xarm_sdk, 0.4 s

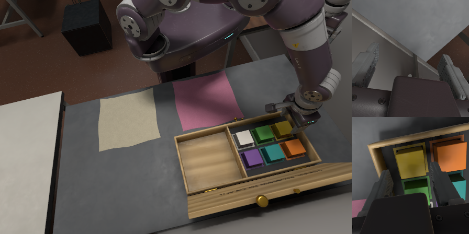R 485 93 893, 6 16 -99, 94 -35 0, 61. L 303 326 977, 0 0 -100, -99 -16 0, 94. Base. Camera 530 -333 1475, -44 17 -88, 53 84 -10
right.set_servo_cartesian([485.1, 93.1, 892.9, -180.0, -9.9, 69.8])
right.set_gripper_position(550)
left.set_servo_cartesian([303.2, 326.4, 976.9, 179.8, 0.1, -80.5])
left.set_gripper_position(850)
base.move(0.0, 0.0, 0.0)

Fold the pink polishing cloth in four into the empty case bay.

right.set_servo_cartesian([485.1, 92.9, 899.8, -179.8, -9.7, 69.8])
left.set_servo_cartesian([303.6, 326.3, 976.9, 179.9, 0.2, -80.5])
base.move(-0.1, -0.1, 0.0)
